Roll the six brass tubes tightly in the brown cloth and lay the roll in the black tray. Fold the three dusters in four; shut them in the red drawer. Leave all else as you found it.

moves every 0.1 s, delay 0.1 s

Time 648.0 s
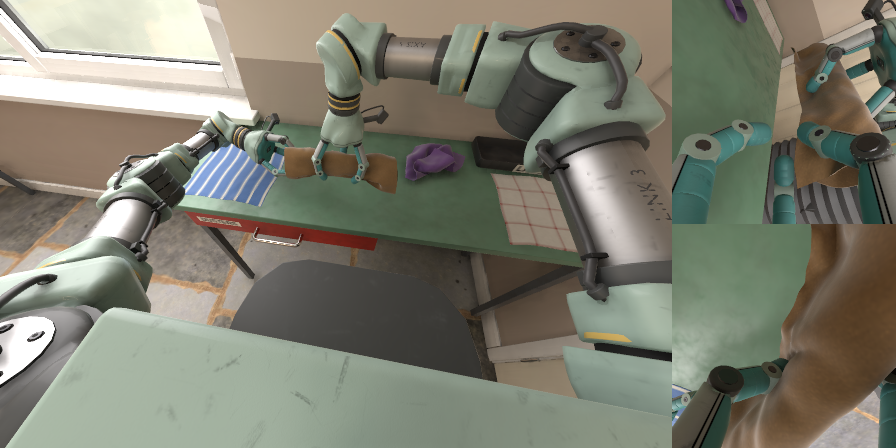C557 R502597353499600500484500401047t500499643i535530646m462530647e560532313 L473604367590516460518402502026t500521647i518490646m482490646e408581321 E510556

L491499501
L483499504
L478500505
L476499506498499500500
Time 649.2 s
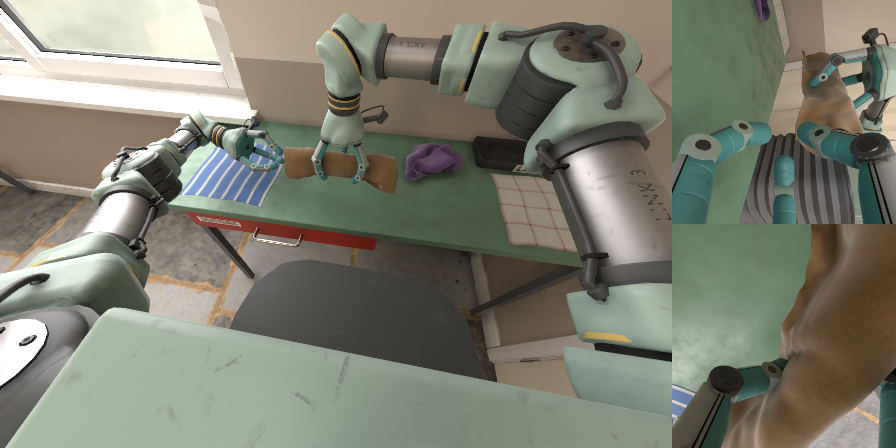C557 R502597353499600500484500401047t500499643i535530646m462530647e560532313 L458604370593516466526407527026t500521647i518490646m482490646e409577322 E510556

L492495493479491509500
L492495493479490509500
L492495494478491509500
L493495494478490509500
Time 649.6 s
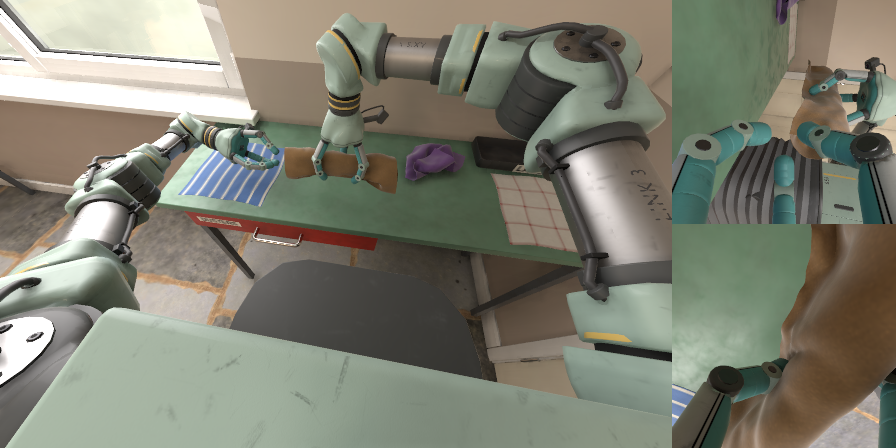C557 R502597353499600500484500401047t500499643i535530646m462530647e560532313 L455603369594518471531419550026t500521647i518490646m482490646e399578317 E510556

L493495495478491509500
L492495494479491509500
L492495494479491509500
L492495494479490509500
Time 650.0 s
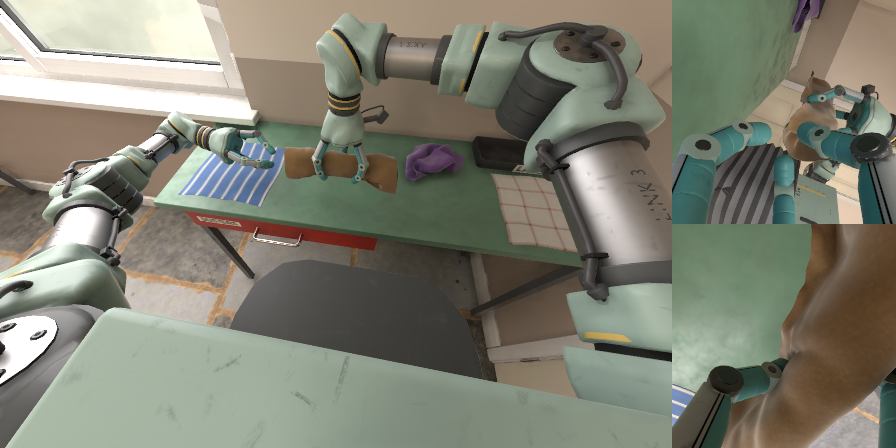C557 R502597353499600500484500401047t500499643i535530646m462530647e560532313 L452602368595521476532437571026t500521647i518490646m482490646e393577313 E510556

L492495495479490509500
L492495495478490509500
L492495495478491509500
L492495495478491509500
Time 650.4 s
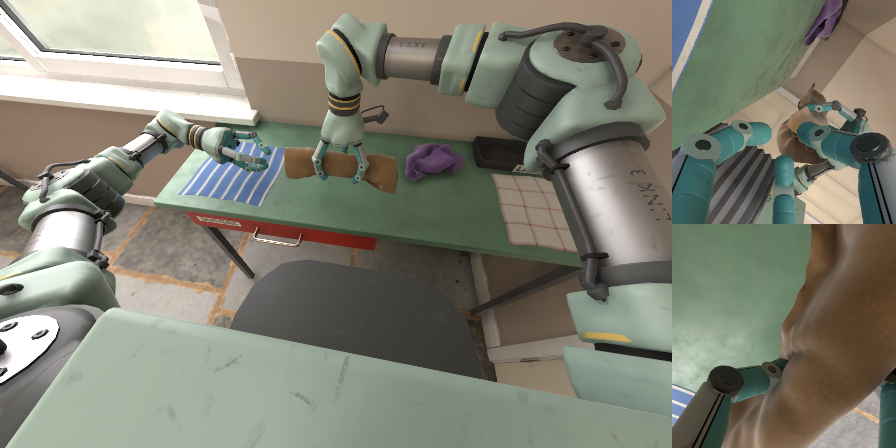C557 R502597353499600500484500401047t500499643i535530646m462530647e560532313 L449602367595525481529458586026t500521647i518490646m482490646e388576309 E510556

L492495495479491509500
L492495495479491509500
L493495495479491509500
L494496496482492508500
